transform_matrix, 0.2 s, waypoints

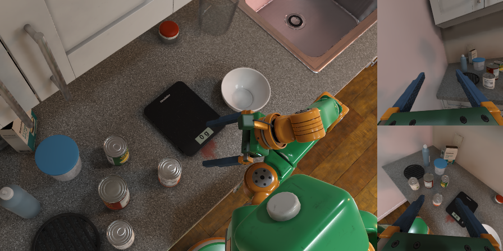R 184 -257 325, 68 -7 -73, -6 -100 5, 80. L 318 267 297, 89 -46 -7, -46 -87 -14, 80. Camera 270 44 1102, -4 -40 -92, -100 -5 7
right matrix: 0.732 -0.056 0.679 0.184 -0.008 -0.997 -0.073 -0.257 0.681 0.048 -0.731 0.325; gripper: 0.080
left matrix: -0.006 -0.465 0.886 0.318 -0.160 -0.874 -0.459 0.267 0.987 -0.145 -0.070 0.297; gripper: 0.080

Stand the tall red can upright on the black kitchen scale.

right matrix: 0.732 -0.029 0.681 0.191 0.012 -0.998 -0.056 -0.259 0.681 0.049 -0.731 0.323
left matrix: -0.006 -0.464 0.886 0.318 -0.161 -0.874 -0.459 0.267 0.987 -0.145 -0.070 0.297
